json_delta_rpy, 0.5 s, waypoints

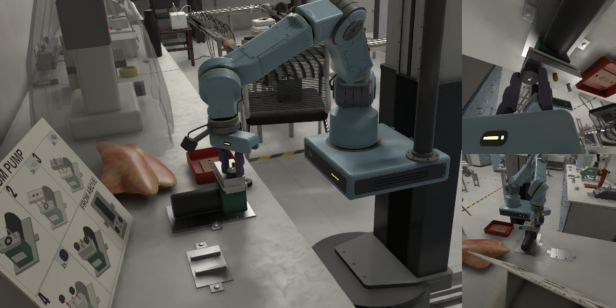R 545 342 118, -1 1 -100, 60 -80 -1, 29. Camera 754 1292 570, -21 -89 -40, -96 26 -8

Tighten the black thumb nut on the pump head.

{"arm": {"position": {"x": -0.1, "y": 0.0, "z": 0.0}, "rotation": {"roll": 0.0, "pitch": 0.0, "yaw": -1.1}, "grip": 0.55}}
